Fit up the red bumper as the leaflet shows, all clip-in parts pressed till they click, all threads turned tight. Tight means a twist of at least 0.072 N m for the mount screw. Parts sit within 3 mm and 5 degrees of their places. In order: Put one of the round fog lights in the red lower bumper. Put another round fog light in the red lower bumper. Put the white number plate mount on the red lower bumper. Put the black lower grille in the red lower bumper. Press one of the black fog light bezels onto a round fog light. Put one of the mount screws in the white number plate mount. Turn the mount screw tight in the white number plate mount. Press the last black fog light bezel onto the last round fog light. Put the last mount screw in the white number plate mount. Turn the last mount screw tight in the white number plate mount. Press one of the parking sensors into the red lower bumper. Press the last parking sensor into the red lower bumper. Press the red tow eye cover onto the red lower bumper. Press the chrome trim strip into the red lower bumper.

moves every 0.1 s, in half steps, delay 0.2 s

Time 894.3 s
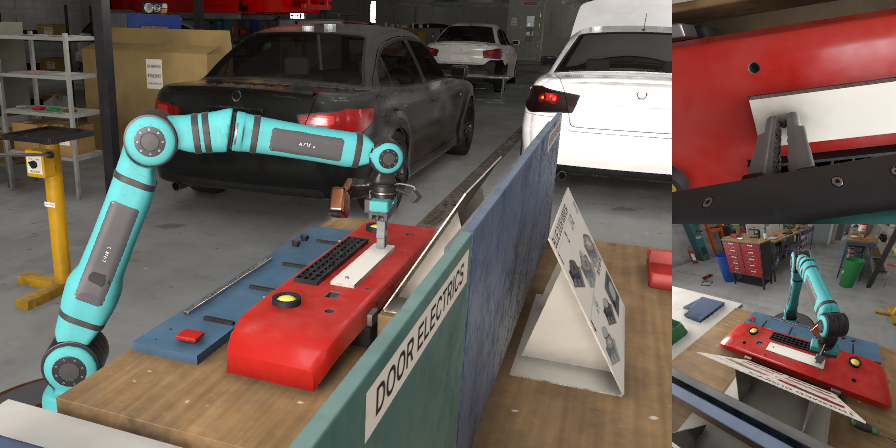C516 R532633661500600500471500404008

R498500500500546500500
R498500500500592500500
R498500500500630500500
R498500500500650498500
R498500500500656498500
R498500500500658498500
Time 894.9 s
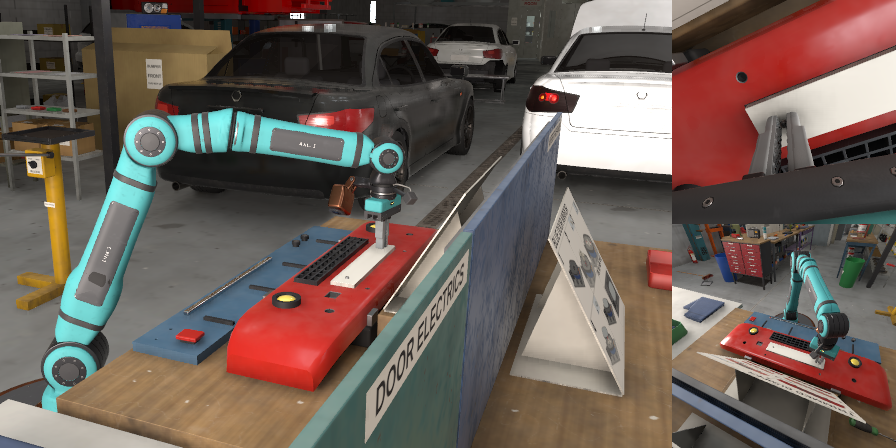C516 R532633661500600500440500420008

R498500500502658498500
R498500500502658498500
R498500500502658498500
R498500500500658498500
R498500500500660498500
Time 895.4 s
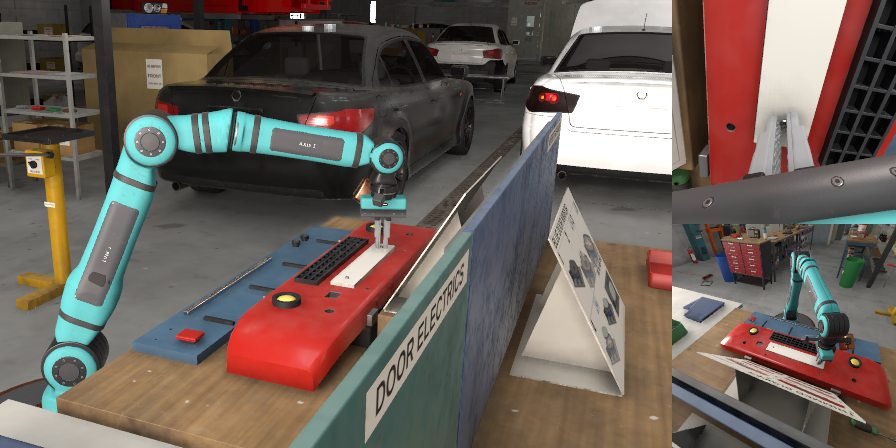C516 R532633661500600500400500510008

R498500500500660498500
R498500500500660498500
R498500500500660498500
R498500500500658500500
R498500500500658500500
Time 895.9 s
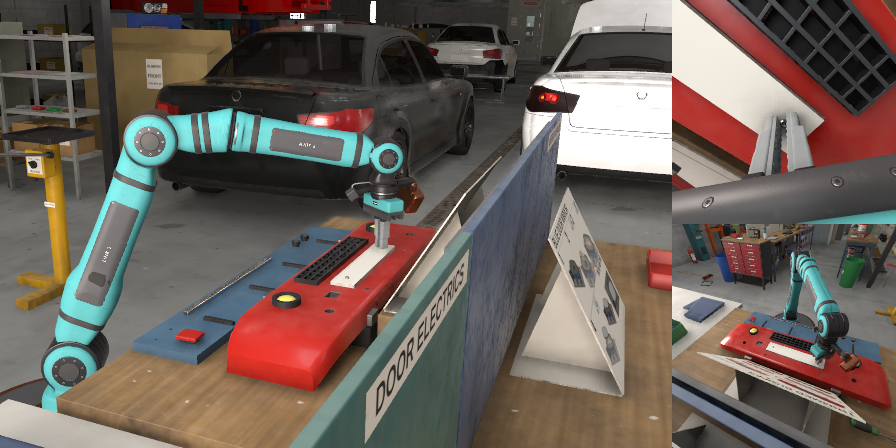C516 R532633661500600500458500591008

R498500500500658500500
R498500500500660500500
R498500500500660500500
R498500500500660500500
R498500500500660500500
